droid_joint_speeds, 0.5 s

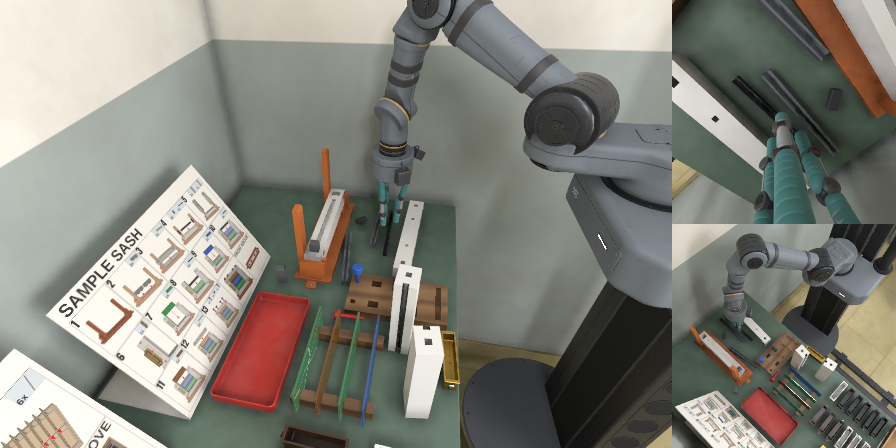R joints 7 29 55 114 -3 13 -126, 486 -219 819, 0 0 -100, 100 -7 0, 27. Torso joints 824. Base. Camera 478 600 1468, 14 -76 -64, -99 -15 -3

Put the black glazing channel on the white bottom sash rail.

[0.01, -0.01, 0.23, -0.11, 0.03, -0.14, 0.04, 0.79, 0.000, 0.000, 0.000, 0.000]
